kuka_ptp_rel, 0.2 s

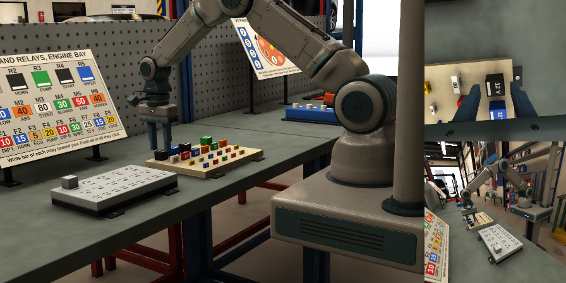R joints -1 47 -4 79 3 54 -92, 666 -13 911, 0 0 -100, 100 -2 0, 43. Torso joints 524. Base. Camera -342 1062 1247, 59 -78 -22, -80 -60 -4

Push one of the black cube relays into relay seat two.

PTP_REL {A1 0.06, A2 0.75, A3 0.14, A4 0.52, A5 -0.04, A6 -1.32, A7 0.04}
